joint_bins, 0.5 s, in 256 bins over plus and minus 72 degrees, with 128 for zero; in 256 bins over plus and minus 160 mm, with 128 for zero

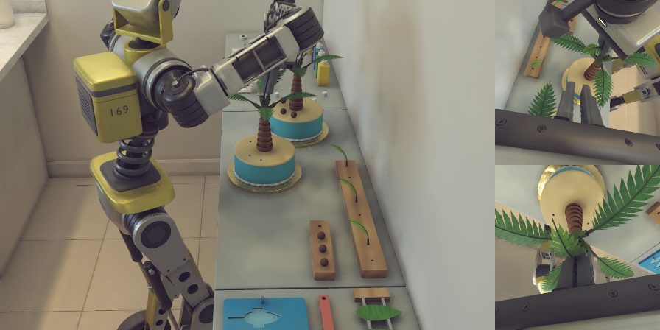R joints 117 11 -112 88 -48 88 50, 376 -21 275, -29 -9 -95, 29 -96 0, 3. L joints 114 28 -119 69 -19 80 88, 483 70 328, -32 -63 -71, -88 47 -2, 11. Torso joints 452. Base. Camera -409 -1335 1001, 40 74 -54, 87 -48 -1

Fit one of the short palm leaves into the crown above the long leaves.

128 128 128 128 128 128 128 15 128 128 128 128 128 128 128 26 128 128 128 128
